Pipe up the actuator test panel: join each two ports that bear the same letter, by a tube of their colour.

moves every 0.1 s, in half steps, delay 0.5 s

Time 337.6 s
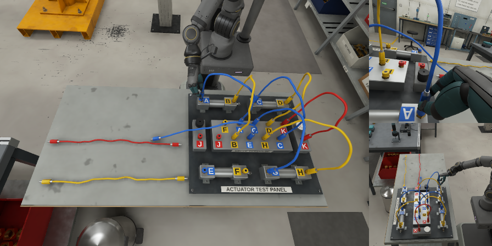C563 R526640355546583469455492411002t515529604i513549606m506538553e555566447

R502508500t499520492i504478490
R502502500t499507498i501492498
R500496498506500500500t500499500i500501500
R498488498510500502500t500499500
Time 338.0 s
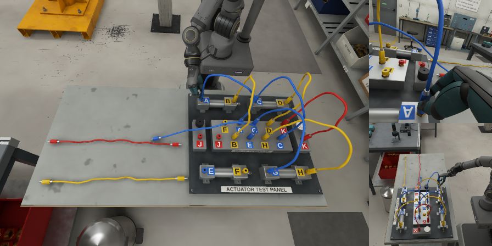C563 R526641355546583469455491411002t515530604i513549605m506538553e554566447

R492478500514500501500t500498500i500501500
R488472500516500503500t500498500i499501500
R492474500t500496499i499504499m500500501
R500482498508500502500t499496499m500501503
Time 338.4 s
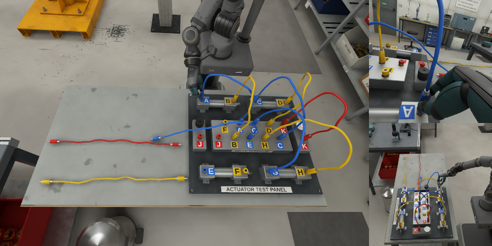C563 R526641355546583469455492411003t515529604i513550606m506538553e555566447

Rt499498500m500499504
R502496498i500501500m499498506
Rt499500500m499499505
Rt499500500m500501503
